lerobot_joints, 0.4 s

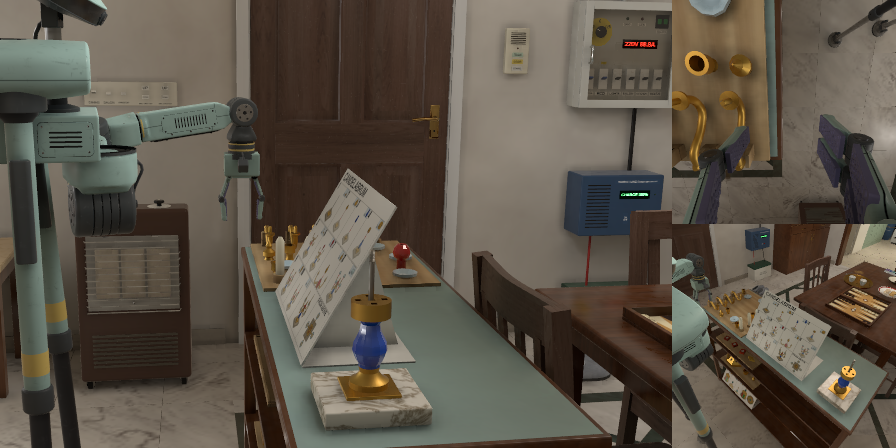R joints -99 102 81 93 77 98 101, 560 408 110, 0 -1 -100, -99 13 0, 72. Torso joints 618. Base. Camera 204 -1595 515, 28 94 -21, 96 -28 2
{"j1.pos": -98.5, "j2.pos": 102.3, "j3.pos": 81.2, "j4.pos": 93.0, "j5.pos": 76.9, "j6.pos": 98.1, "j7.pos": 101.0, "grip.pos": 60, "t1.pos": 617.6, "forward.pos": 0.0, "left.pos": 0.0, "turn_left.pos": 0.0}

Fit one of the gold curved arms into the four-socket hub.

{"j1.pos": -98.5, "j2.pos": 102.3, "j3.pos": 81.2, "j4.pos": 93.1, "j5.pos": 76.9, "j6.pos": 98.1, "j7.pos": 101.0, "grip.pos": 60, "t1.pos": 617.6, "forward.pos": 33.7, "left.pos": 13.5, "turn_left.pos": -0.1}
